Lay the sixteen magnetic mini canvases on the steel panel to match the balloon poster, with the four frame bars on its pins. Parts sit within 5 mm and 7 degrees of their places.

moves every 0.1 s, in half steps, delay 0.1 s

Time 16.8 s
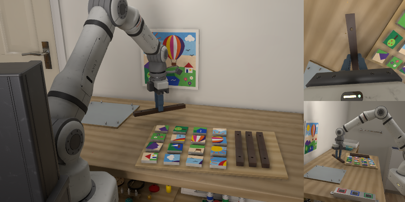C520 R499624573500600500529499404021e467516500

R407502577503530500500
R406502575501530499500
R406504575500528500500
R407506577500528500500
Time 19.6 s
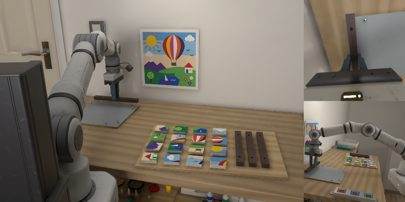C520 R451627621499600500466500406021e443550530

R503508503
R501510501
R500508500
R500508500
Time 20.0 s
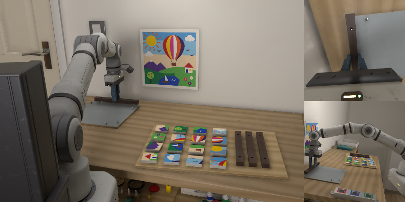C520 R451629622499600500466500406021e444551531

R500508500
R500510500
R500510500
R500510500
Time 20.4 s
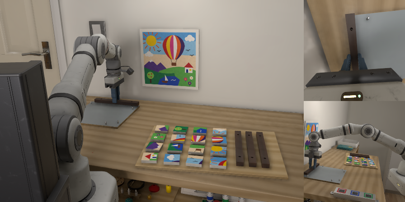C520 R451632622499600500466500406021e444553531

R500506500
hold
hold
R501502499500500500534
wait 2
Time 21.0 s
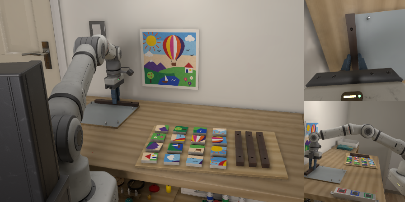C520 R451632622499600501466500406021e444553531

hold
hold
hold
hold
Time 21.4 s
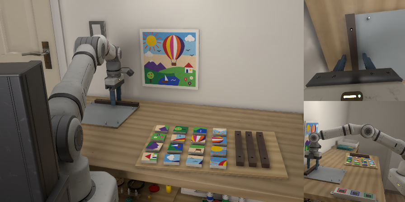C520 R451633622499600500466500406055e444553531

hold
R500492500
R500478500
R502470493
R508478479
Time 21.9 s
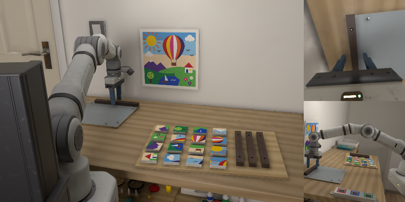C520 R451630622499600501466500406055e444551531

R520486463500498500500
R532488443
R543488423
R550488403500498500500
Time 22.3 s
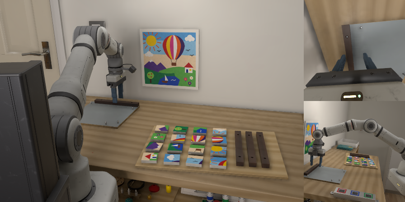C520 R455627614499600501467500406055e446541526

R556490395
R557492391
R557494391499498499500
R557494391
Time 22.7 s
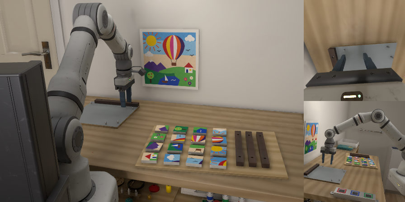C520 R469625589499600501467501405055e452519508

R557494391499498501500
R558496392499498501500
R558498392
R557498393499498499500
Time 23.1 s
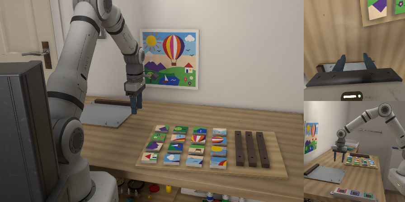C520 R480624569499600501469501405055e456510498

R557498393
R557498393500498500500
R556500392
R557500391497498500500
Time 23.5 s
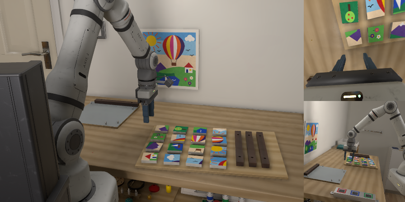C520 R493624545499600502470501405055e461503484

R557502393497498500500
R557504393
R558504392499498499500
R558504392
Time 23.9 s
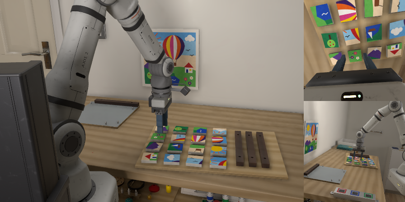C520 R507625519499600501471501404055e466498470

R558504395500498500500
R558506395
R554506399499498499500
R549506412
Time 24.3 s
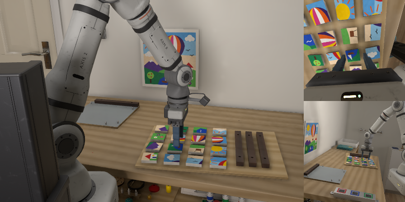C520 R519626496499600502473501404055e470497460

R540506431
R529506452
R517504471499498501500
R508502488
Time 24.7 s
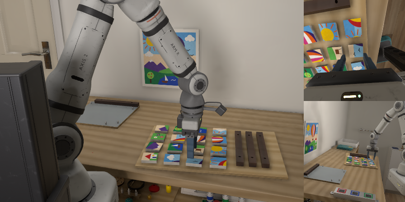C520 R527627483500600501473501404055e473497456

hold
R500500500499500499500
hold
hold
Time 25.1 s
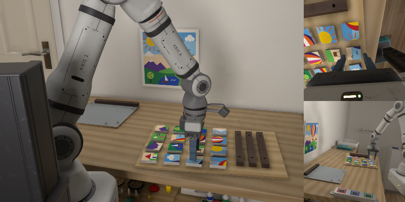C520 R527628481500600501474500403055e474498456

R501516501
R503530503
R503530503
R500520500501502499500
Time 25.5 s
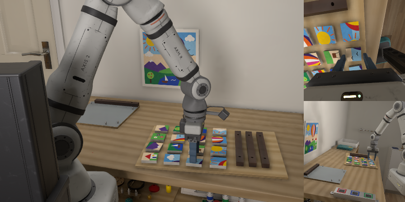C520 R528632482499600500474500403055e478500458

R499510499
hold
hold
R500500500500500500488
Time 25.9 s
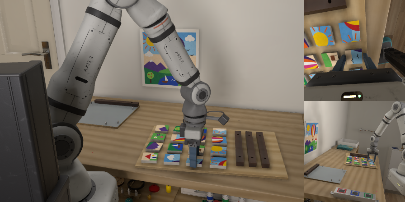C520 R528634481500600501473501404055e479500458

hold
hold
hold
R500496500
R500482500
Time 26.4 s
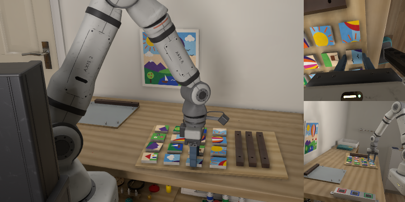C520 R528634481500600501473501404047e478500458

R500470503500498500494
R492470512500488500500
R483478529500478500500
R470484550500464500500
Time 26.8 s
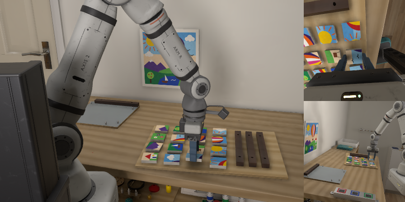C520 R527629483500600501477501403047e475498457

R462486568500448500500
R451488586500434500500
R442490599500424500500
R437492603501420501500
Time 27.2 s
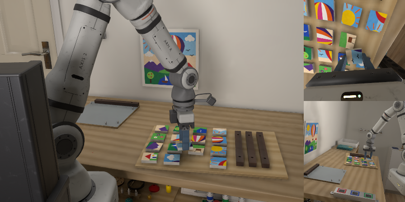C520 R519626497500600501514500401047e469497462

R437494603501420501500
R439496605501420501500
R437496606501418501500
R439498605501418501500
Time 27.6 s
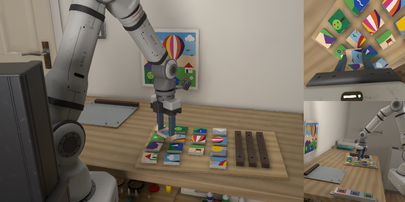C520 R505624519500600500568500426047e464498471

R439500605501420501500
R440500606501420501500
R439500605500418500500
R439502605500418500500
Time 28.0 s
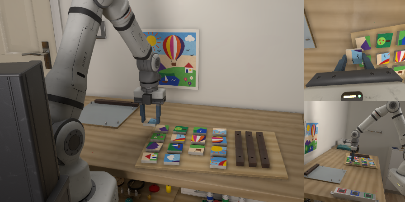C520 R490624545500600500599500487047e458503486

R437504606503420500500
R439506605501420501500
R439506605501420501500
R440508606501420501500
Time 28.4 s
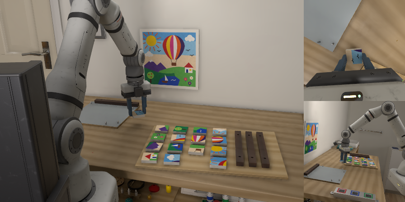C520 R476625568500600500588500547047e453511499

R442508602501422501500
R447508590501430501500
R456508576503440500500
R468506557503456500500
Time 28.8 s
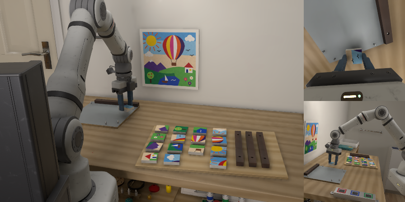C520 R463626588499600500550500586047e449521511

R479506536500472500500
R489502518500486500500
hold
hold
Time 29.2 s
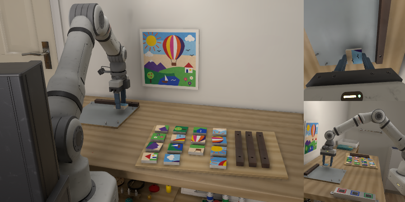C520 R459627596500600500533500594047e447525515

hold
R500510500
R501520501500502500500
R501524501
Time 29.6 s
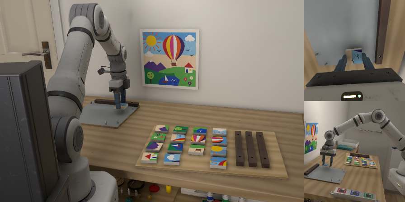C520 R459629595499600500534500594047e447526515

R501520499
R500516497
R500510500
R500506500
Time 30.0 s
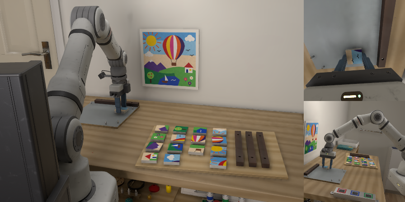C520 R460633595499600500534500594047e448527516

hold
hold
R500500500500500500510
R500500500500500500508
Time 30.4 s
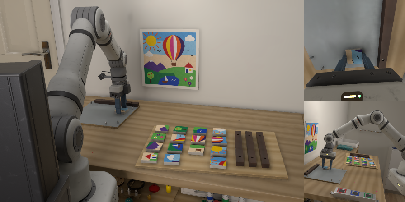C520 R459633596500600500534500594047e448527517

hold
R500500500
R500492500
R500476500
